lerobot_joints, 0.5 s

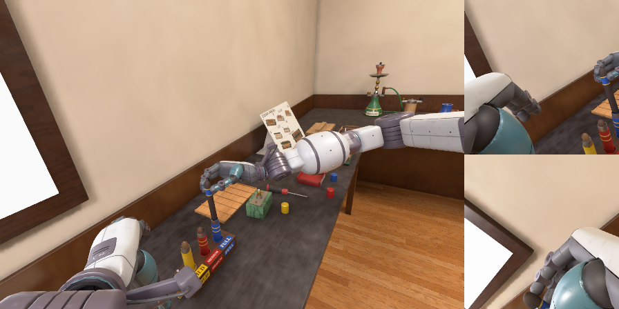R joints 89 55 -80 105 33 9 124, 754 -45 247, -5 100 -6, 100 5 5, 15, tips 22 40 153, 33 76 155, 9 74 154. L joints 54 70 -23 130 63 -45 34, 647 228 265, 27 -37 -89, -86 32 -40, 119, tips 22 14 152, 30 -130 154, 6 -130 154. Torso joints 440. Base. Camera 327 346 592, 59 -70 -40, -79 -61 -10
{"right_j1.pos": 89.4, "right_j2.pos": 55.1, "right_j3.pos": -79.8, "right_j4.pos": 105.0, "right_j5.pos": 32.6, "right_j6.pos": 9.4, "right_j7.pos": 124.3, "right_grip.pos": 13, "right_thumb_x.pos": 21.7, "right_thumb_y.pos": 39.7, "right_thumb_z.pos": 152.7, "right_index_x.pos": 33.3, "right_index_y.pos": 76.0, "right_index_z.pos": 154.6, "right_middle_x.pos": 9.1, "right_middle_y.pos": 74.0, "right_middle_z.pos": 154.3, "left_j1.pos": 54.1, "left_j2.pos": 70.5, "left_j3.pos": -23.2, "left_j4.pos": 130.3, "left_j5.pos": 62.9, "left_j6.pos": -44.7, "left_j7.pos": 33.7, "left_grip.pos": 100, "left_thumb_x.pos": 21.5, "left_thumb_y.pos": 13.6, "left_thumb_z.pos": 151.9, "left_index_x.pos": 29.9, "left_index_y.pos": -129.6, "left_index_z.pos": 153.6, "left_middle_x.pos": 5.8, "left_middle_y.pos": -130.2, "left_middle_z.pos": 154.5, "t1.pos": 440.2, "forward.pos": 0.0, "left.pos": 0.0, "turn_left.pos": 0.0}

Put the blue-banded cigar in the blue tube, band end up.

{"right_j1.pos": 87.9, "right_j2.pos": 54.8, "right_j3.pos": -78.6, "right_j4.pos": 104.7, "right_j5.pos": 32.7, "right_j6.pos": 9.5, "right_j7.pos": 123.4, "right_grip.pos": 0, "right_thumb_x.pos": 21.5, "right_thumb_y.pos": 44.4, "right_thumb_z.pos": 151.4, "right_index_x.pos": 32.9, "right_index_y.pos": 73.6, "right_index_z.pos": 154.0, "right_middle_x.pos": 9.0, "right_middle_y.pos": 71.6, "right_middle_z.pos": 153.4, "left_j1.pos": 54.1, "left_j2.pos": 70.5, "left_j3.pos": -23.2, "left_j4.pos": 130.3, "left_j5.pos": 62.9, "left_j6.pos": -44.7, "left_j7.pos": 33.7, "left_grip.pos": 100, "left_thumb_x.pos": 21.5, "left_thumb_y.pos": 13.6, "left_thumb_z.pos": 151.9, "left_index_x.pos": 29.9, "left_index_y.pos": -129.6, "left_index_z.pos": 153.6, "left_middle_x.pos": 5.8, "left_middle_y.pos": -130.2, "left_middle_z.pos": 154.5, "t1.pos": 440.1, "forward.pos": 0.0, "left.pos": 0.0, "turn_left.pos": 0.0}
